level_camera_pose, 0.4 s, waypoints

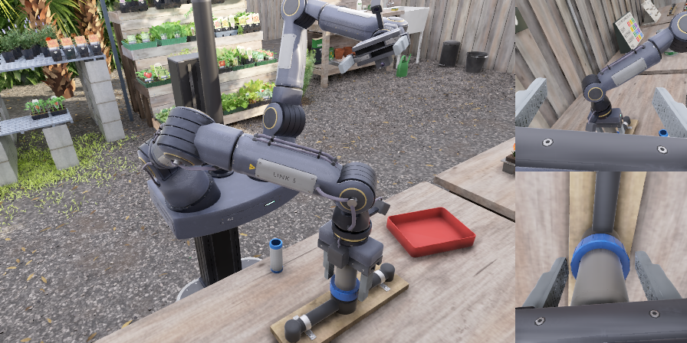R 146 544 495, 0 100 0, 68 0 -73, 69. L 231 174 776, -49 7 -87, -79 38 48, 110. Base. Camera 622, -3 49 87, 100 5 0
R537636374500600500568500427069 L558543444451507413421538548110 B500500500

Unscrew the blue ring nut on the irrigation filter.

R536636374500600500547500412042 L558543444451507413421539548110
